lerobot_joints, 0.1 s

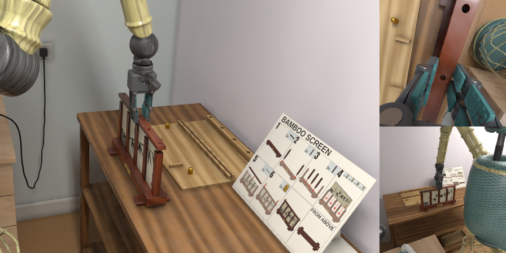R joints 147 1 -18 133 30 -17 90, 516 -354 223, 0 0 -100, -71 71 0, 25. Torso joints 738. Base. Camera -718 -955 849, 85 30 -43, 37 -92 10
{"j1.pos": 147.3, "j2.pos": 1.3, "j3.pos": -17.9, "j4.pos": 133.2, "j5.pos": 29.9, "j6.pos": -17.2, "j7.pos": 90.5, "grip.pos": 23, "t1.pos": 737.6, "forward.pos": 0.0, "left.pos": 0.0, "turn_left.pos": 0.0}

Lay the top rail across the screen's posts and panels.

{"j1.pos": 146.9, "j2.pos": 1.7, "j3.pos": -17.7, "j4.pos": 133.3, "j5.pos": 30.0, "j6.pos": -16.5, "j7.pos": 90.3, "grip.pos": 0, "t1.pos": 737.7, "forward.pos": 0.0, "left.pos": 0.0, "turn_left.pos": 0.0}
